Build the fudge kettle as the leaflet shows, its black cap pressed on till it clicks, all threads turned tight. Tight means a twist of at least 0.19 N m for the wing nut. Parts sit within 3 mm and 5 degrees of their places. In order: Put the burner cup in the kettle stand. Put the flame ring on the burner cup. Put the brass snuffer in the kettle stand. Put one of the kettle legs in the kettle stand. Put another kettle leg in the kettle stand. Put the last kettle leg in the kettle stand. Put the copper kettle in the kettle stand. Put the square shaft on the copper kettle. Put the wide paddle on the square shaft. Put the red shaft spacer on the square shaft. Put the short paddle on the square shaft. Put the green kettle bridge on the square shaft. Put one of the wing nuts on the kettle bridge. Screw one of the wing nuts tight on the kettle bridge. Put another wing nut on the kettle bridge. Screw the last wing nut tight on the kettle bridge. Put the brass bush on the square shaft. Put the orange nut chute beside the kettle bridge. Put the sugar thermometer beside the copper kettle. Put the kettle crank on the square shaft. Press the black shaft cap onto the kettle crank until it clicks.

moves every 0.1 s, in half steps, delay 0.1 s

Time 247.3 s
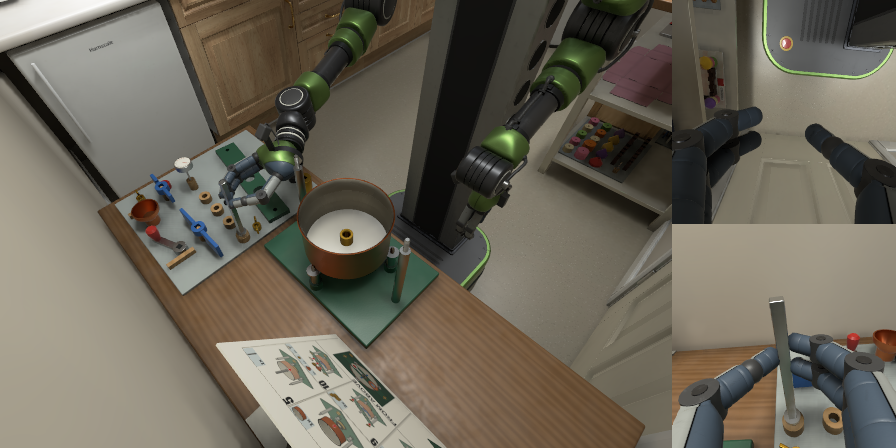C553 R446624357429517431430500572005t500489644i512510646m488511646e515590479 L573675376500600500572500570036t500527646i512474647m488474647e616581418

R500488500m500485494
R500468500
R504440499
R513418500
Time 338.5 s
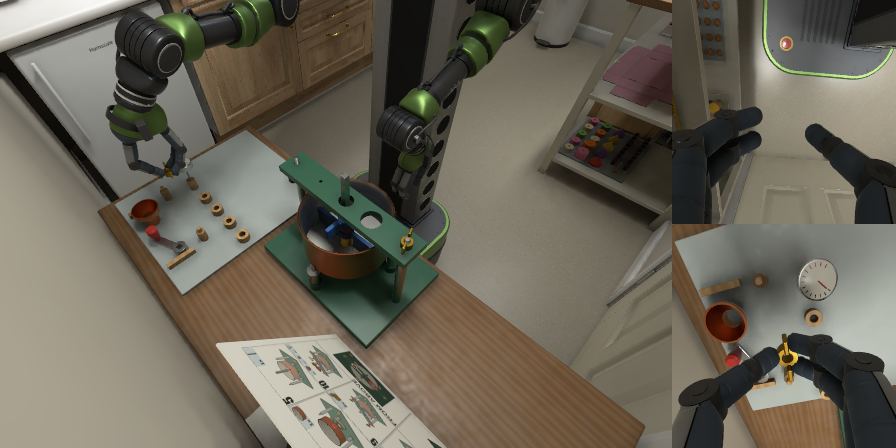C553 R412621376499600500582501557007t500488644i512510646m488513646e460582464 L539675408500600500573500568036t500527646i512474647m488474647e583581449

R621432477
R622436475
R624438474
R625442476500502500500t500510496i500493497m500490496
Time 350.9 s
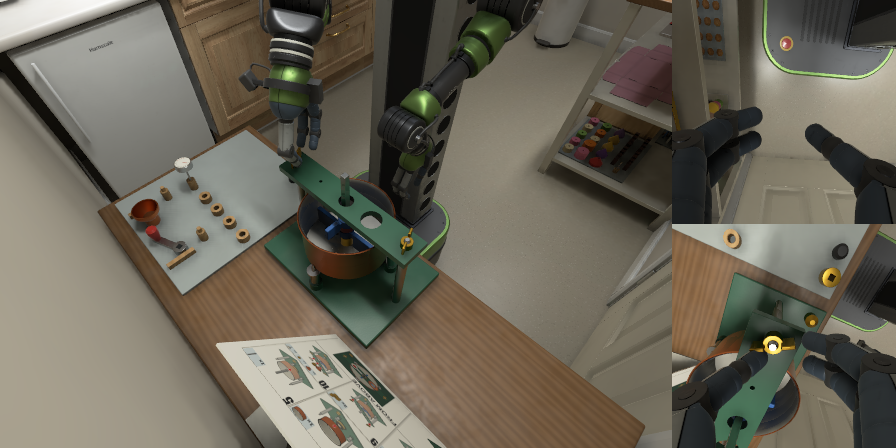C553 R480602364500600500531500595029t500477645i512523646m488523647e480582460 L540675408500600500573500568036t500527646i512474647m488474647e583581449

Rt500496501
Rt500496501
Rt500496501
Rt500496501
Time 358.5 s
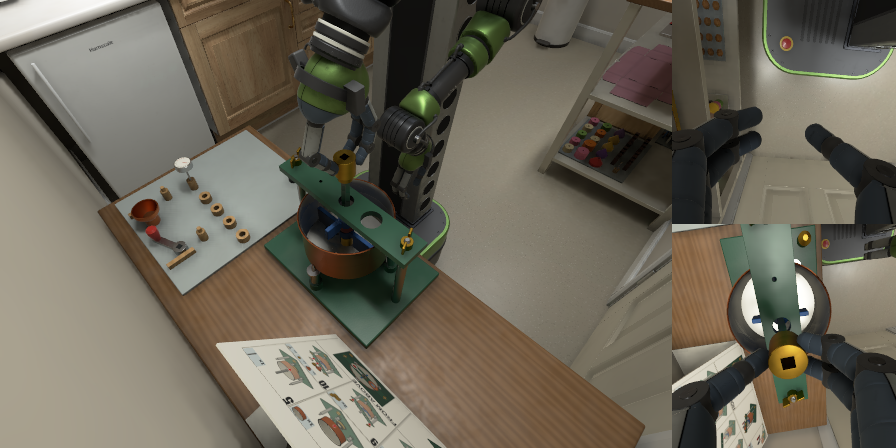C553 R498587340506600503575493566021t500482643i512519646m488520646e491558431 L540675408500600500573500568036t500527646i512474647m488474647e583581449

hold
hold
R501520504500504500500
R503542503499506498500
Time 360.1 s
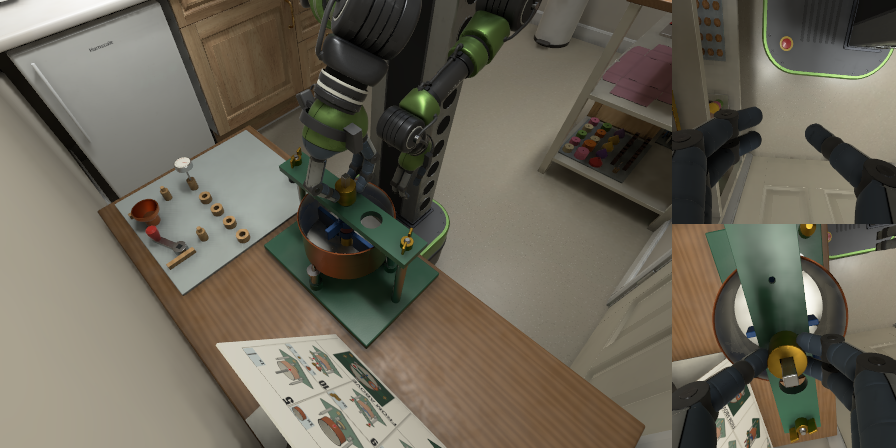C553 R498600340507600502578493562021t500481644i512519645m488520646e491560433 L540675408500600500573500568036t500527646i512474647m488474647e583581449

R500514503
R501522504497500500500
R501530504
R500534506499500498500
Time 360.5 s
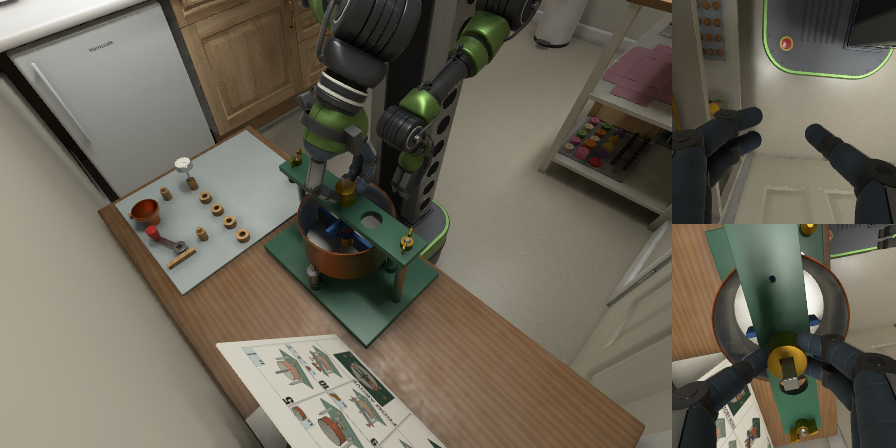C553 R498601340507600501578494562021t500481644i512518645m488520646e491561433 L540675408500600500573500568036t500527646i512474647m488474647e583581449

R498534504t500530485i500474488m500470486
R498534504503500497500t500532482i500474489m500472488
R498534504
Rt500532482i500473488m500471487
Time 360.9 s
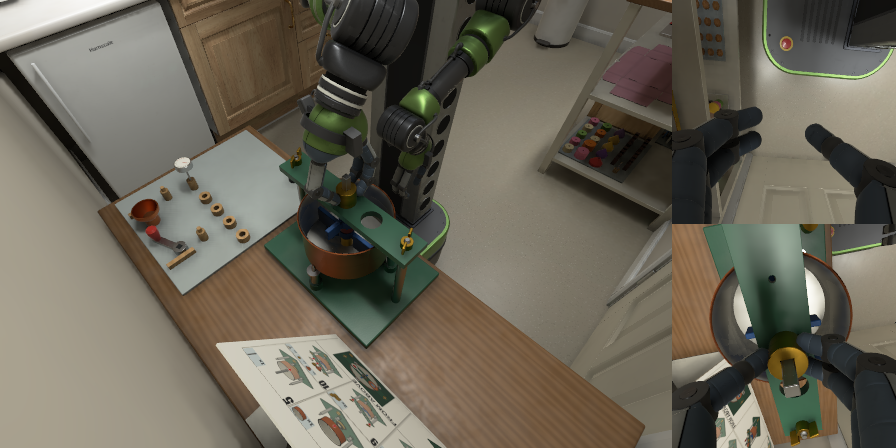C553 R498602340508600500578494562021t500482643i512519645m488520646e491561434 L540675409500600500573500568036t500527646i512474647m488474647e583581449

Rt500533481i500471487m500469486
Rt500534480m500468485
R500522506i500470486m500467485
R500512506
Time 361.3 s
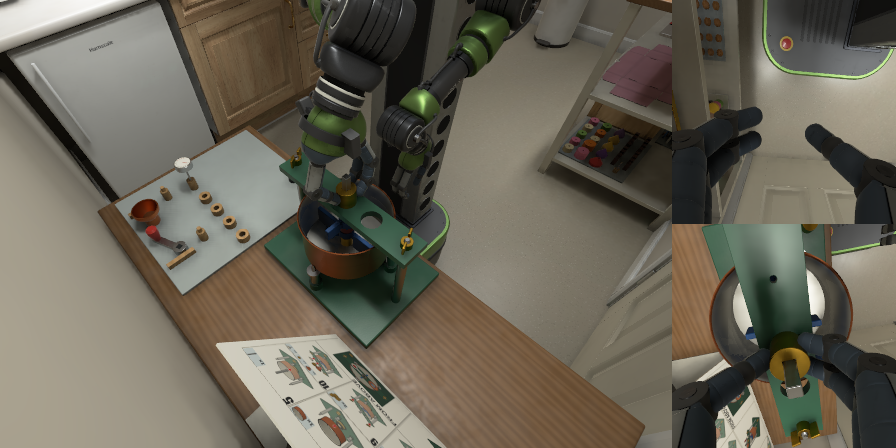C553 R498602340509600500578493562020t500483642i512519645m488521646e490561433 L540675409500600500573500568036t500527646i512474647m488474647e583581449

R500504506
R500498506
hold
R501498504
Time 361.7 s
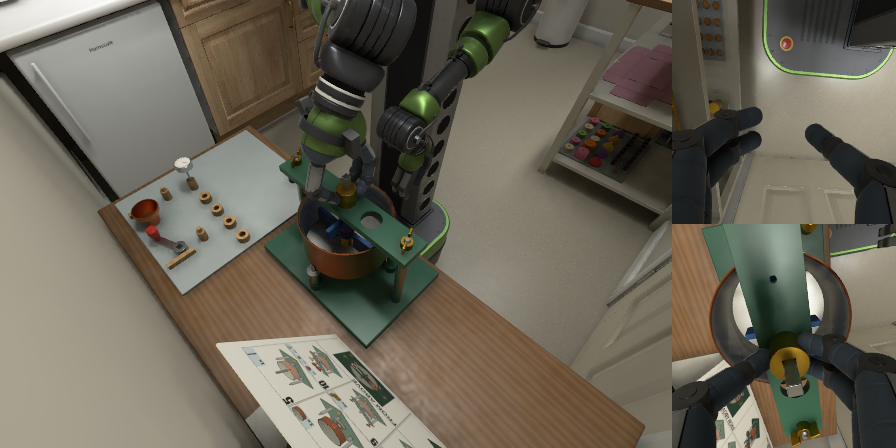C553 R498602340509600502578492562020t500483642i512519645m488521646e490561433 L540675408500600500573500568036t500527646i512474647m488474647e583581449

hold
hold
Rt500527487i500476491m500474490
Rt500510497i500492498m500491498
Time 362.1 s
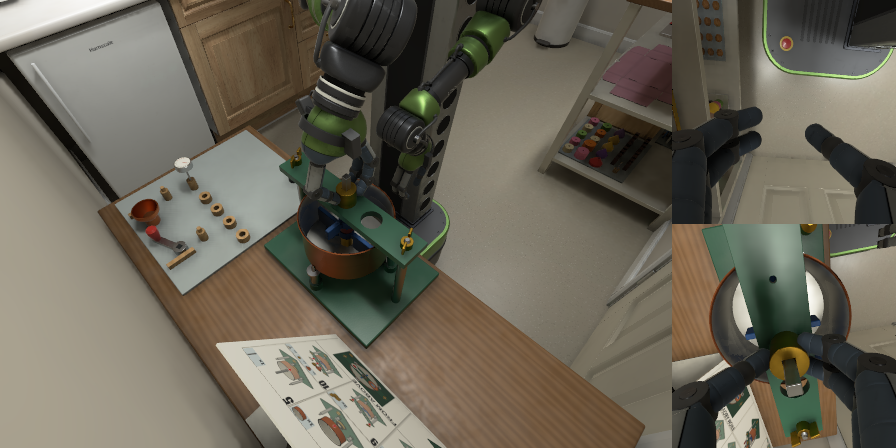C553 R498602340508600502578492562020t500483642i512519645m488521646e490561433 L540675408500600500573500568036t500527646i512474647m488474647e583581449

Rt500499500i500501500m500501500
Rt500498500i500502500m500502500
Rt500498500i500503500m500503500
Rt500497500i500504500m500504500
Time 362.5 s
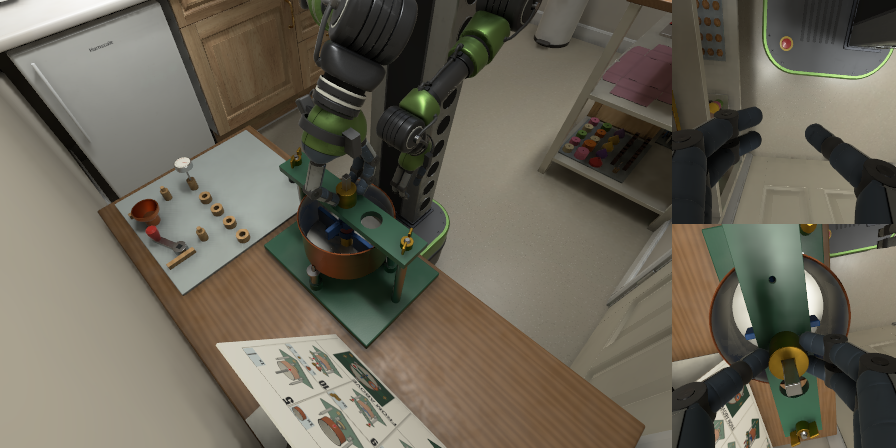C553 R498602340508600502578492562026t500480643i512522646m488523647e490561433 L540675408500600500573500568036t500527646i512474647m488474647e583581449

Rt500485501i500514500m500513500
Rt500478502i500516501m500515500
Rt500484502
Ri500507500
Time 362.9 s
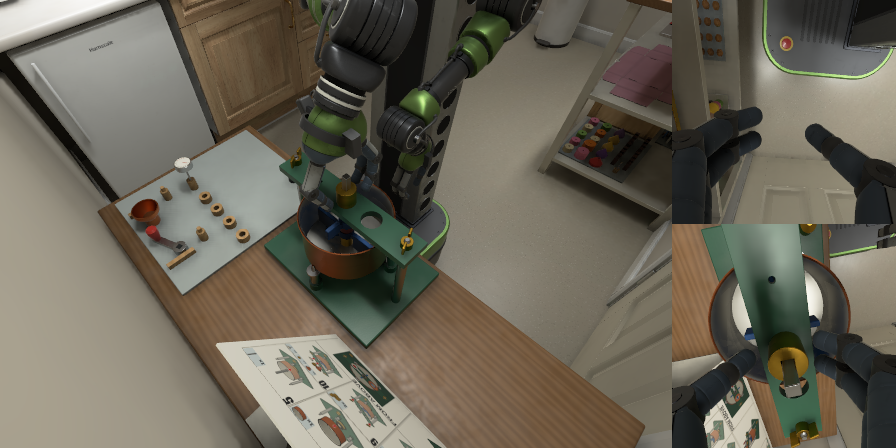C553 R498602340508600502578492562054t500464645i512535647m488535647e490561433 L540675408500600500573500568036t500527646i512474647m488474647e583581449

hold
hold
R500494503i500501500
R500468503
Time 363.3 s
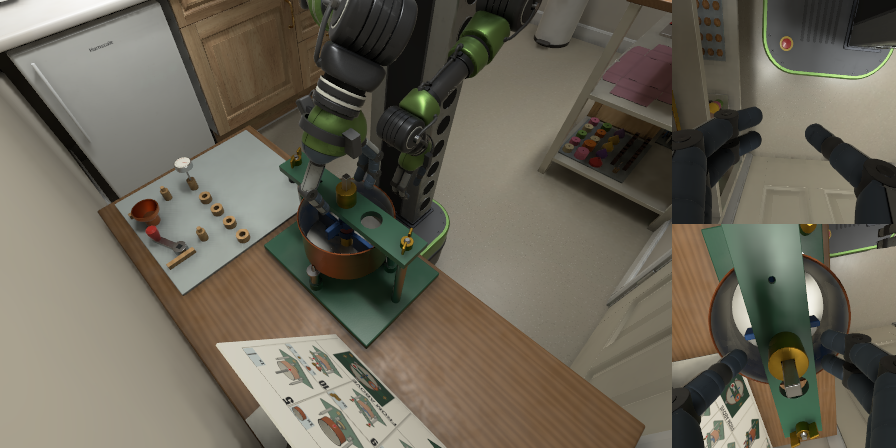C553 R498602340508600502578492562062t500460646i512539646m488539647e490561433 L540675408500600500573500568036t500527646i512474647m488474647e583581449

R497438505
R484418506
R464420513
R429452519500500503500
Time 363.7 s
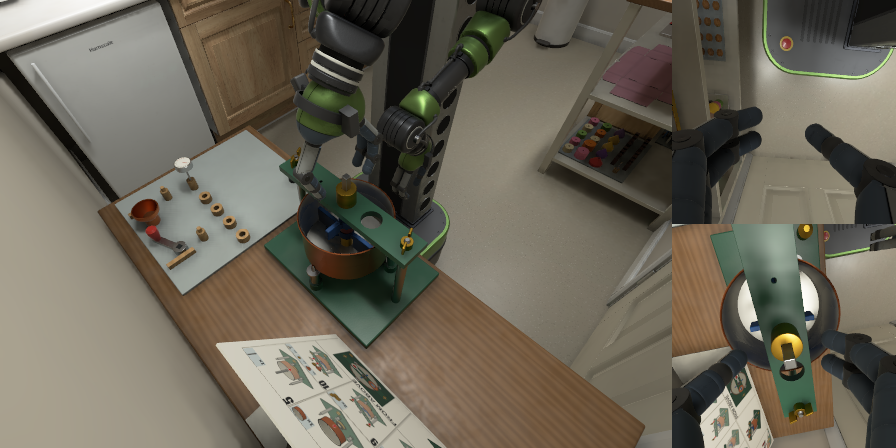C553 R497593340508600502578493562063t500460646i512539647m488539647e490560432 L540675408500600500573500568036t500527646i512474647m488474647e583581449

R398492529
R376524534500498503500
R370536537500498503500
R370540537
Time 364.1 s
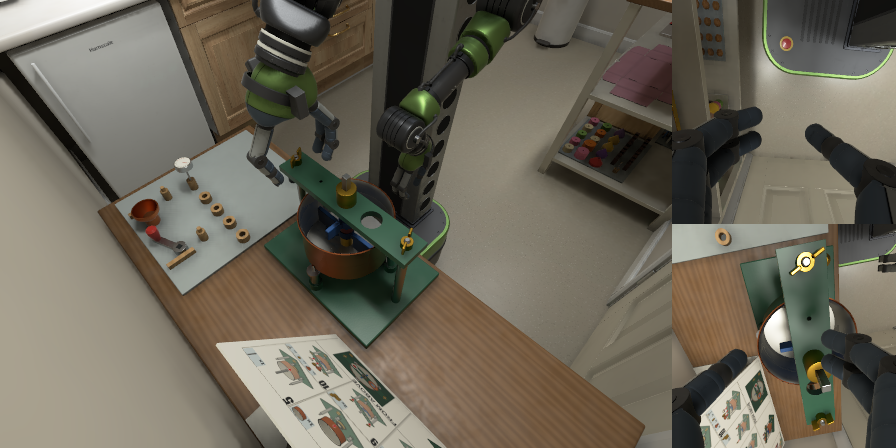C553 R480591345507600501578494563063t500460646i512539647m488539647e484564435 L540675408500600500573500568036t500527646i512474647m488474647e583581449

R373542537498500504500
R373546537
R374548536498500504500
R374552536501502504500
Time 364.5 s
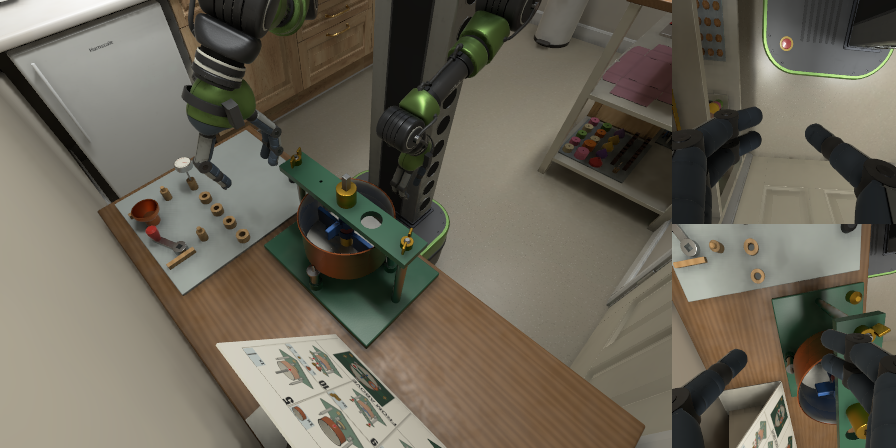C553 R458599351506600501577495563063t500460646i512539647m488539647e474570442 L540675408500600500573500568036t500527646i512474647m488474647e583581449

R376554534501502504500
R376558534498502504500
R379560535
R382564535498500504500
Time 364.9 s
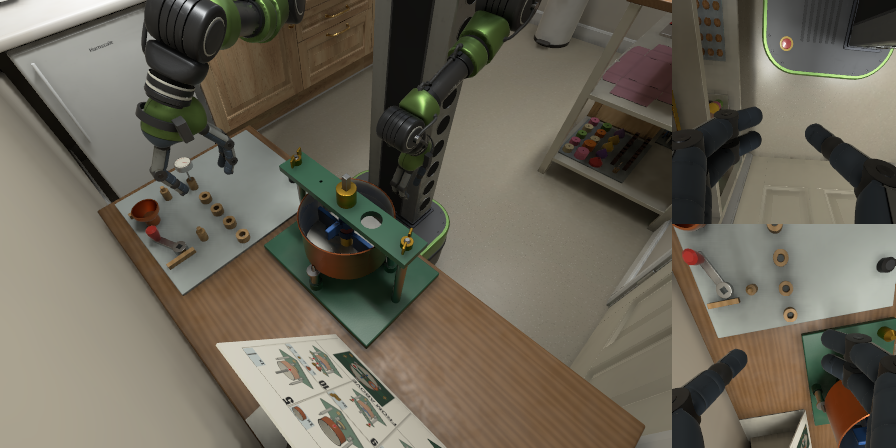C553 R436608356504600501578497562063t500460646i512539647m488539647e466574448 L539675408500600500573500568036t500527646i512474647m488474647e583581449

R382566535
R383570533498500504500
R385570532
R385572532498500504500
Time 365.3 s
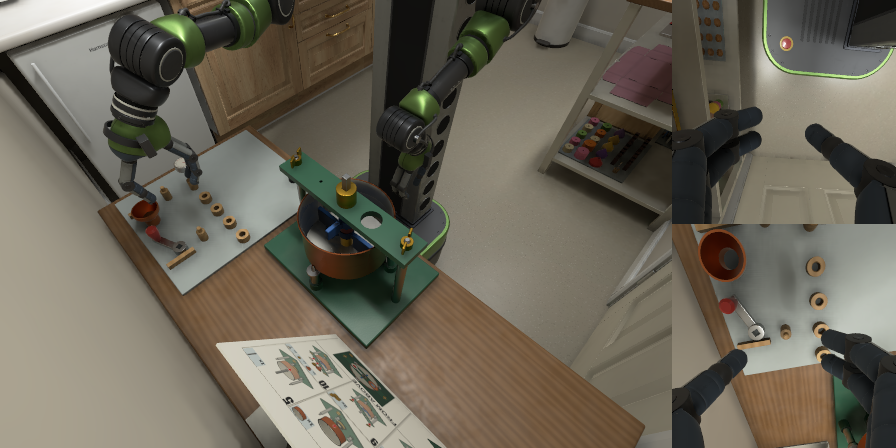C553 R416620362502600501578498562063t500460646i512539647m488539647e459576452 L539675408500600500573500568036t500527646i512474647m488474647e583581449

R387570532
R398562529
R418550524
R448532516
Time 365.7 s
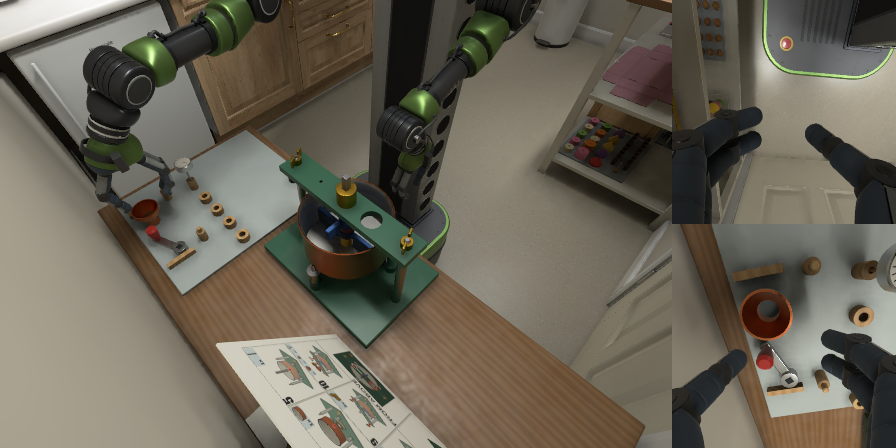C553 R397632367501600500578499562063t500460646i512539647m488539647e452575454 L539675408500600500573500568036t500527646i512474647m488474647e583581449

R475514508500500503500
hold
hold
hold
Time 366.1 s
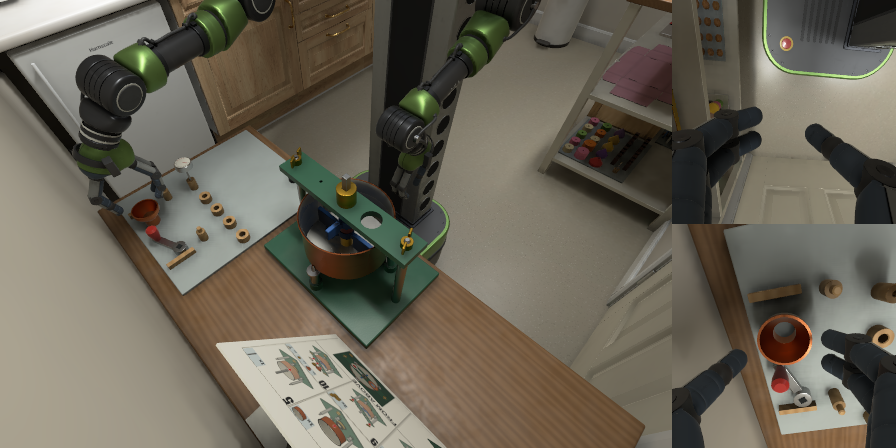C553 R392635368500600500578500562063t500460646i512539647m488539647e449573453 L539675408500600500573500568036t500527646i512474647m488474647e583581449

hold
R500518503
R498536504497500500500
R498544504
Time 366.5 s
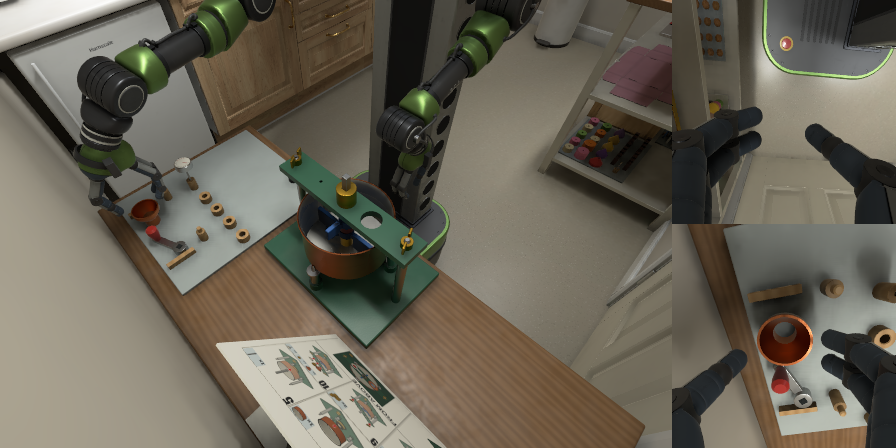C553 R392636368500600500578500562063t500460646i512539647m488539647e449573453 L539675408500600500573500568036t500527646i512474647m488474647e583581449

R500536503
R501522502
hold
R501502502
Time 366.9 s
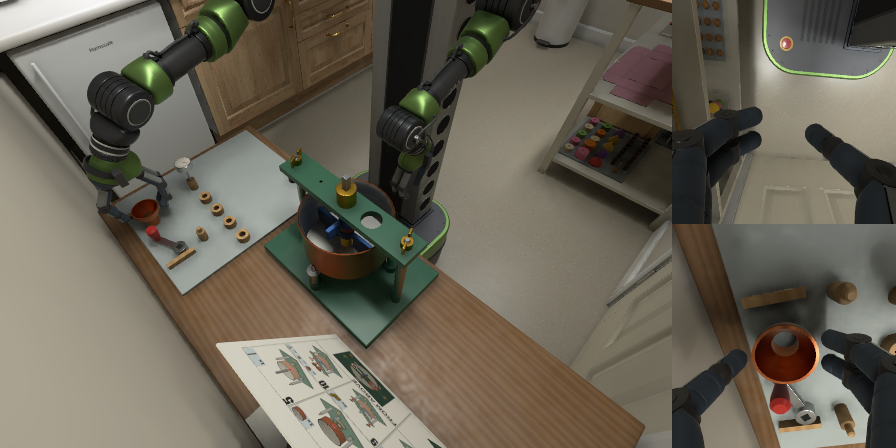C553 R392642368500600499578500562063t500460646i512539647m488539647e449573453 L539675408500600500573500568036t500527646i512474647m488474647e583581449

hold
hold
Rt500505500i500495500m500495500
hold
